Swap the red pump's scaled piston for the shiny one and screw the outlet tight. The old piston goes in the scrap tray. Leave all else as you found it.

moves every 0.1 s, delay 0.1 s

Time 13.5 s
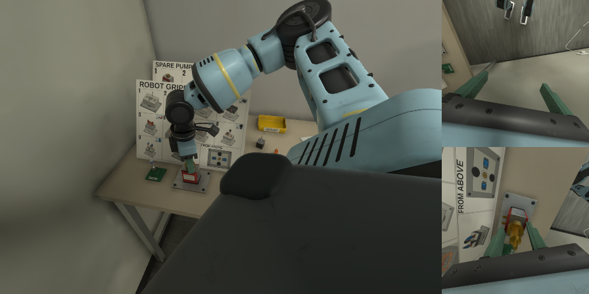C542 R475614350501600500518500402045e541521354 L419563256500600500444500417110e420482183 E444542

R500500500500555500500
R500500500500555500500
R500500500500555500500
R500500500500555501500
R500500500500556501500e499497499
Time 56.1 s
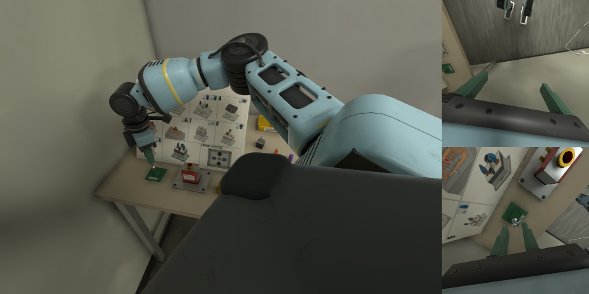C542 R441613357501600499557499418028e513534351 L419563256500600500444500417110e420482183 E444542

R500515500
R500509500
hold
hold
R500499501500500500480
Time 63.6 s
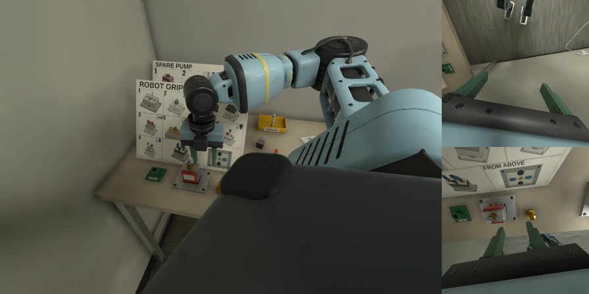C542 R490603343500600499600500494045e564535354 L419563256500600500444500417110e420482183 E444542

R522519490500487500500
R516525493500493499500
R508523496
R502518498
R500509500500500500500
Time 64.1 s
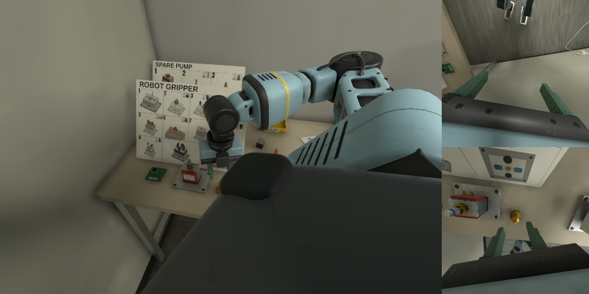C542 R500613338501600499599500514045e573541352 L419563256500600500444500417110e420482183 E444542

R500503500
hold
hold
R500504501
R500510502
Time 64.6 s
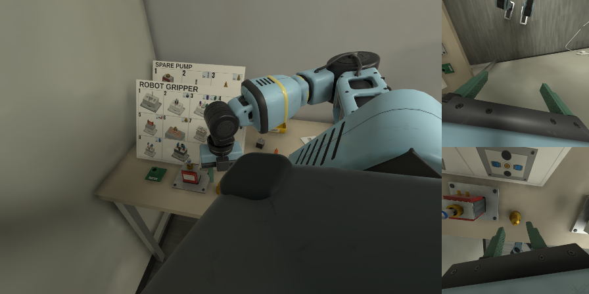C542 R500616338500600499599500514045e573541352 L419563256500600500444500417110e420482183 E444542

R501518501e498506500
R501524501
R500527501
R499526500
R500520500
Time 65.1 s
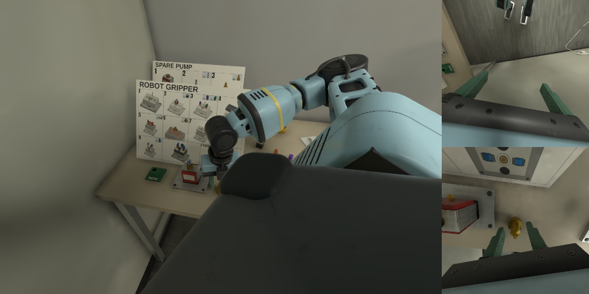C542 R500628338501600499599499514045e570544353 L419563256500600500444500417110e420482183 E444542

R500513500500500501500e494497502
R501506500
R500501500
hold
R500500500500500500481
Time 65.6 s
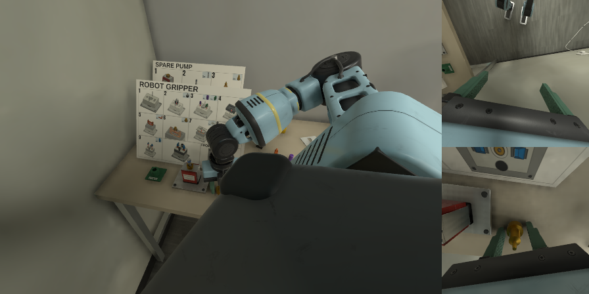C542 R500632338500600499599500514045e567543354 L419563256500600500444500417110e420482183 E444542

hold
R500500500
hold
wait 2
R500494500
R500486500500499500500
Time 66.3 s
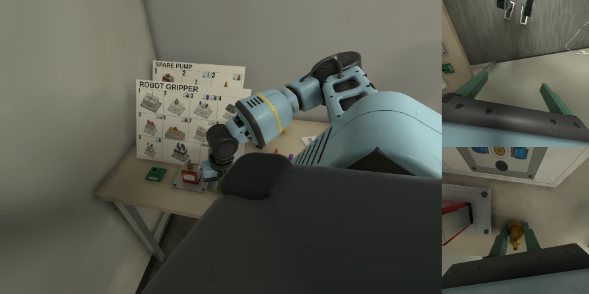C542 R500632338500600499599500514031e567543354 L419563256500600500444500417110e420482183 E444542

R500476500500496500500
R500469500500492500500
R500465500500487500500
R500465500500484500500
R500465500500483499500
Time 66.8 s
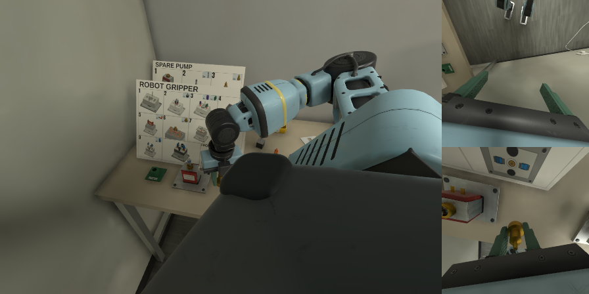C542 R500619338500600499597501526031e573541352 L419563256500600500444500417110e420482183 E444542

R499466501500483499500
R495470502500483500500
R492474504500483500500
R486479506500483500500
R481485508500483500500e481488505
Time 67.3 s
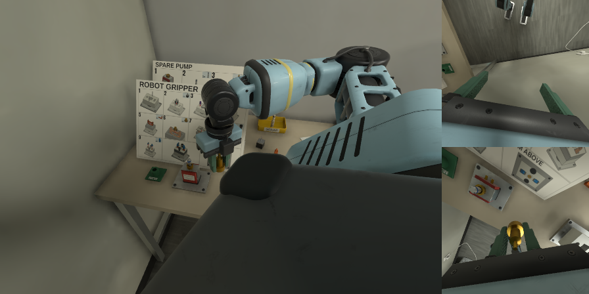C542 R498602339500600499583500556031e573538352 L419563256500600500444500417110e420482183 E444542

R476491511500483500500e477488506
R473495512500483500500e474488506
R469497514501483501500
R468500514501483501500
R471504513500484500500
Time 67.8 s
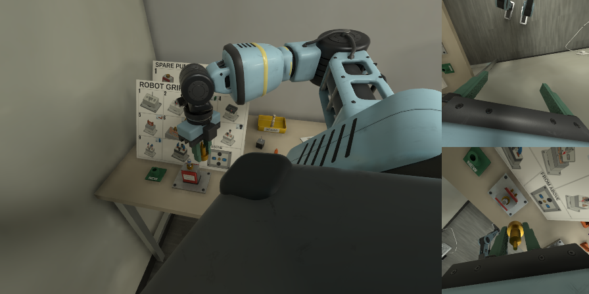C542 R485597345500600499561500579031e560531355 L419563256500600500444500417110e420482183 E444542

R476507510500487500500
R486510506500493501500
R496512503
R500508500
hold
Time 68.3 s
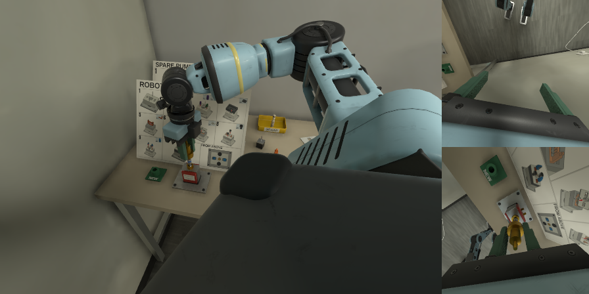C542 R475601350500600499545501589031e549529356 L419563256500600500444500417110e421482183 E444542

hold
hold
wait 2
R500502501
R500503501
R500505501
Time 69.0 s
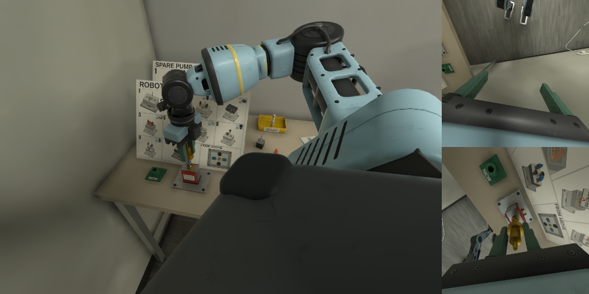C542 R475602350500600499545501589031e549529356 L419563256500600500444500417110e420482183 E444542

R499505500
R500505500
R500505500
R500506500
R500506500
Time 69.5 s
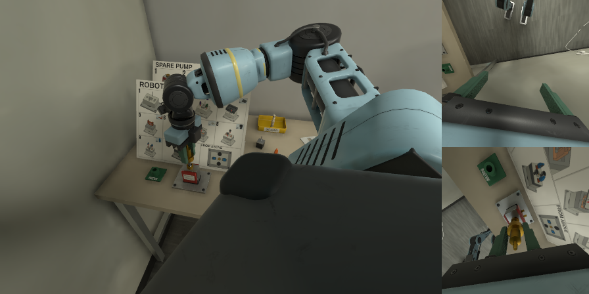C542 R475605350500600499545501589031e548530356 L419563256500600500444500417110e420482183 E444542

R500506500
R500505500
R500505500
R500505500
R500505500
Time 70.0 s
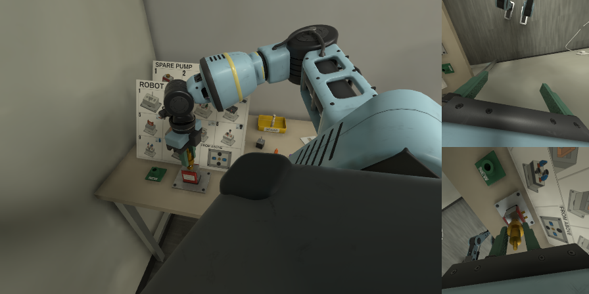C542 R475608350500600499545501589031e548531356 L419563256500600500444500417110e420482183 E444542

R500505500
R500506500
R500506500
R500505500
R500505500
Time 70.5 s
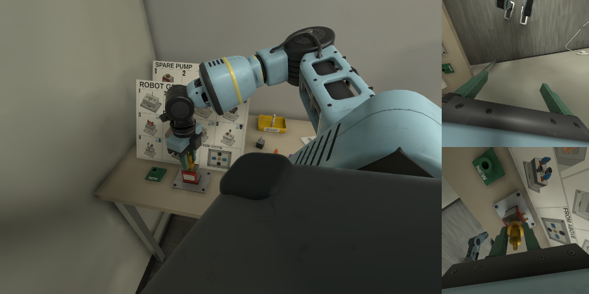C542 R475612350500600499545501589031e547531357 L419563256500600500444500417110e420482183 E444542

R500505500
R500505501
R500500500
hold
hold
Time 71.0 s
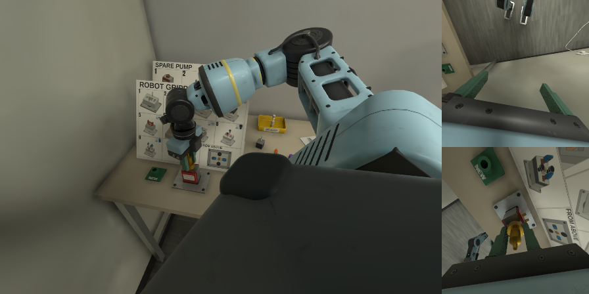C542 R474613350500600499545501589031e546532357 L419563256500600500444500417110e420482183 E444542

hold
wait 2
R500500501500502500500
R500500501500508500500
R500500501500526500500
R500500501500543500500
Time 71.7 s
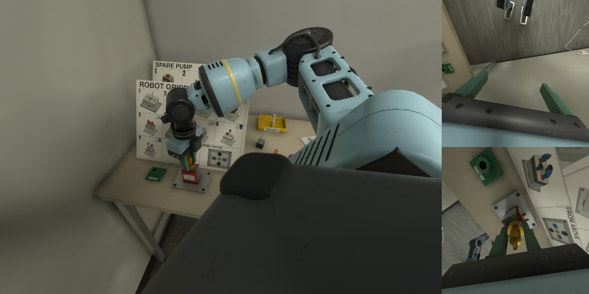C542 R475613350500600499549501587031e546532357 L419563256500600500444500417110e420482183 E444542

R500500501500550499500
R500500501500552499500e498499500
R500500501500552500500
R500500500500552500500
R500500500500552500500e499500500
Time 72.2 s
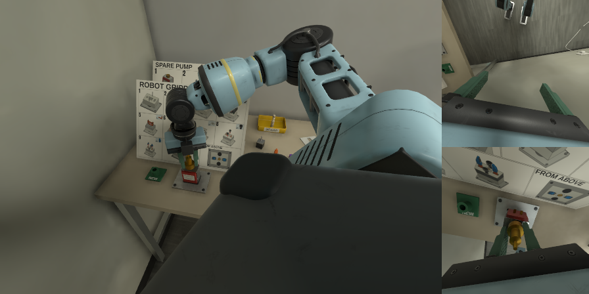C542 R475613350500600499599500515031e546531357 L419563256500600500444500417110e420482183 E444542

R500500500500551500500
R500500500500552500500
R499500500499552500500
R499500500499552500500e499500500
R499500500500552500500
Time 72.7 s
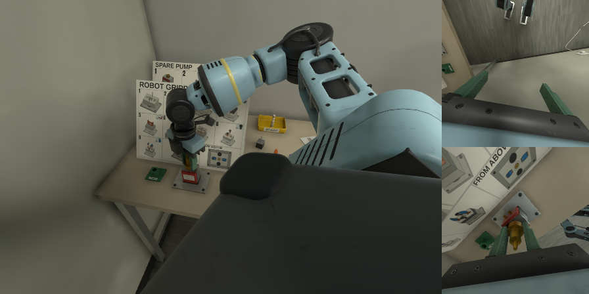C542 R475613350500600500568500427031e546530356 L419563256500600500444500417110e420482183 E444542

R499500500500551499500
R499500500499551499500e499499500
R499500500499552500500
R499500500500552500500
R499500500500552500500
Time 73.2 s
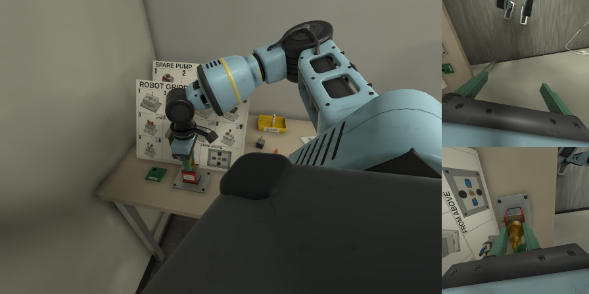C542 R475613350501600500477500403031e545529356 L419563256500600500444500417110e420482183 E444542

R499500501500552501500e501500500
R499500501500552500500
R499500501500552500500
R499500501500552501500e501500500
R499500501500552500500
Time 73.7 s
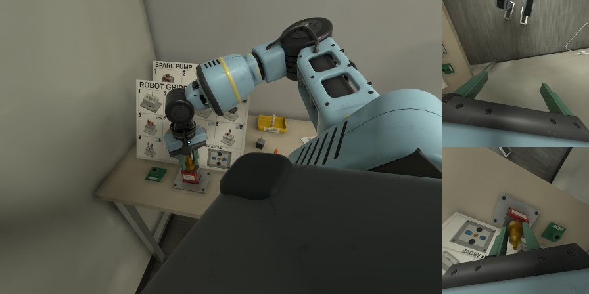C542 R475613350501600499406501465031e544528356 L419563256500600500444500417110e420482183 E444542

R499500501500552500500
R499500500500551500500
R500500500500551500500e501500500
R500500500500548500500
R500500500500530500500
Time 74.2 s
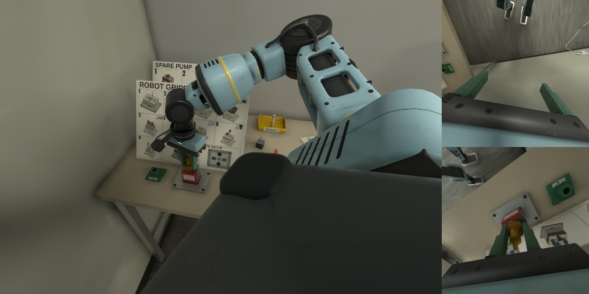C542 R475613350500600499418501557031e544527356 L419563256500600500444500417110e420482183 E444542

R500500500500511500500
hold
hold
R500500500500490500514
R500500500500479500500
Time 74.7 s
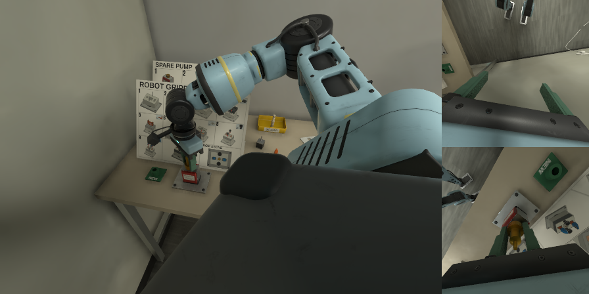C542 R475613350500600499437501577031e544527356 L419563256500600500444500417110e420482183 E444542

R500500500500464500500
R500500500500451500500
R500500501500446500500e502504501
R500500501500445500500
R500500500500445500500
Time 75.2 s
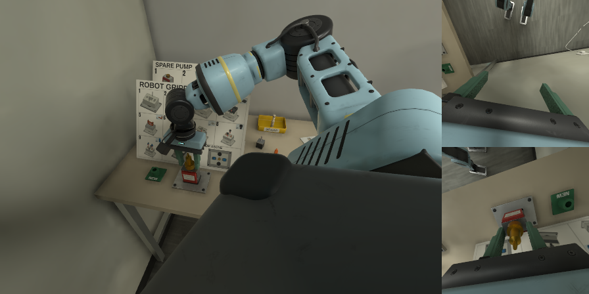C542 R474613350500600499401500516045e544527356 L419563256500600500444500417110e420482183 E444542

R500500499500445500500
R500500499500444500500e502504501
R500500500500444500500
R500500501500445501500
R500501501500445501500
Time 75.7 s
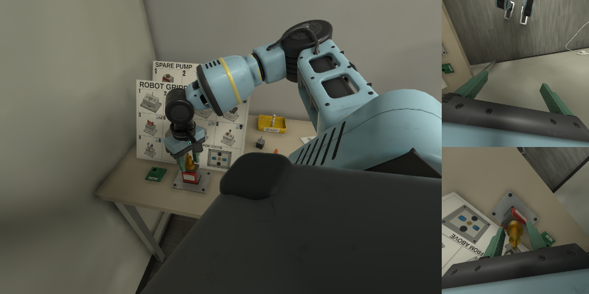C542 R475613350501600499437500423045e545529356 L419563256500600500444500417110e420482183 E444542

R501500500500445500500
R501500500501445500500e502505501
R500500500501445500500
R500501500500444500500
R499500500500444500500
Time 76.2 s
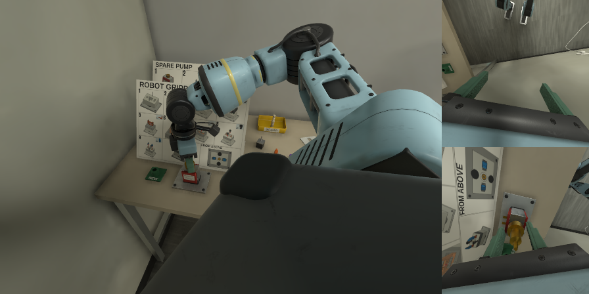C542 R475613350500600500534500406045e546530356 L419563256500600500444500417110e420482183 E444542

R500500500500445500500
R500499500500445500500e502504501
R500500500500445501500
R500501500500444501500
R500500500501444500500
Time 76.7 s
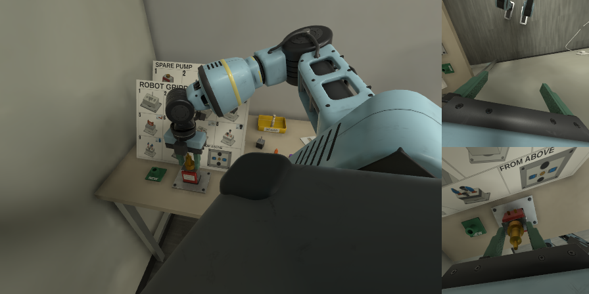C542 R475613350500600499599500483045e546531357 L419563256500600500444500417110e420482183 E444542

R500499500501445500500
R500500500500445500500
R500500500500445500500e502504501
R500500500500448500500
R501500500500468500500
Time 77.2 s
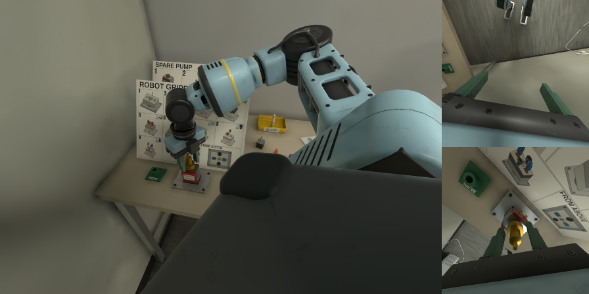C542 R475613350501600500564500577045e546531357 L419563256500600500444500417110e420482183 E444542

R500500500500489501500
hold
R500500501500500500500
hold
R500500500
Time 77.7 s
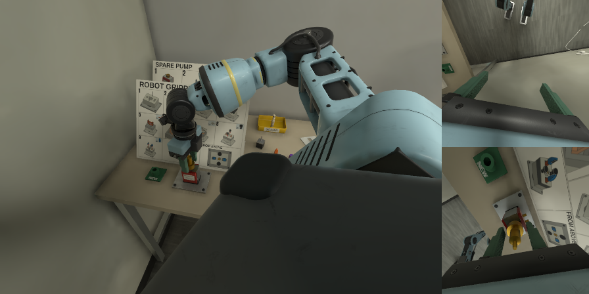C542 R475613350500600500539500592045e547532357 L419563256500600500444500417110e420482183 E444542

R500500500500501500481
R500500500500503500500
R500500500500508500500
R500500501500526500500
R500500501500543500500
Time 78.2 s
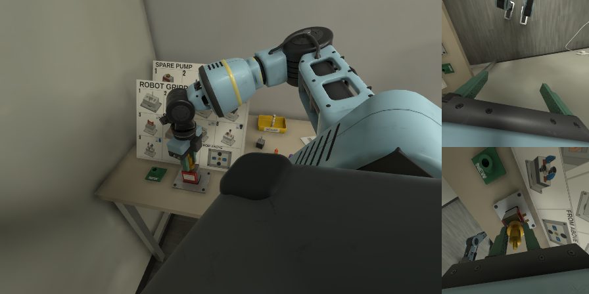C542 R475613350500600499544500590031e546532357 L419563256500600500444500417110e421482183 E444542

R500500501500551499500e500501501
R500500501500553499500
R500500500500553500500
R500500500500552500500
R500500500500552500500
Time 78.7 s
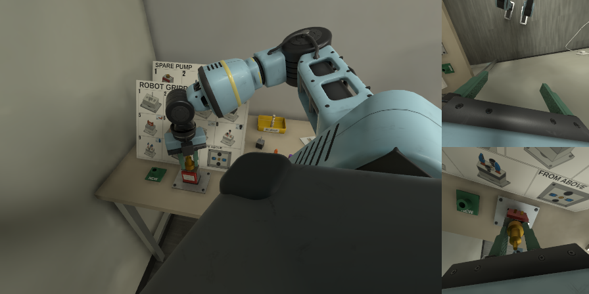C542 R475614350500600499598500520031e546531357 L419563256500600500444500417110e420482183 E444542

R500500500500552500500e500500500
R500500500500552500500
R500500500499553500500
R500500500499552500500
R500500500500552499500e498499500
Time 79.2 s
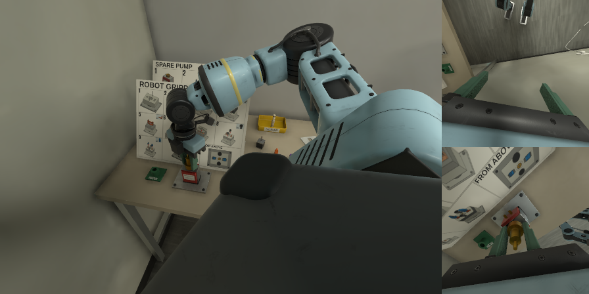C542 R475613350500600500571500429031e546530356 L419563256500600500444500417110e421482183 E444542

R500500500500553499500
R500500500499553500500
R500500500499552500500
R500500500500552500500e501499500
R500500500500553500500
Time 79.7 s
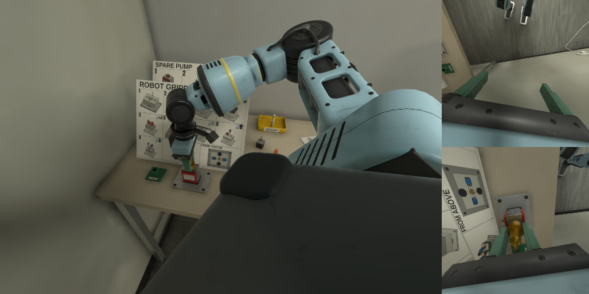C542 R475614350500600499480500402031e545529356 L419563256500600500444500417110e420482183 E444542

R500500500499553500500
R500500500499552500500e500500500
R500500500500552500500
R500500501500552500500
R500500501500552500500
